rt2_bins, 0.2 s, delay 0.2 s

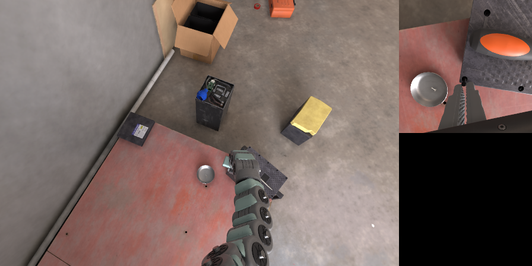R 381 -270 208, 0 0 -100, -72 -69 0, 6. Base. Head -26 69. Camera 271 -24 1288, 33 -16 -93, -43 -90 0

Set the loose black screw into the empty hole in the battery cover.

0 128 128 127 128 128 128 241 128 128 128 128 128
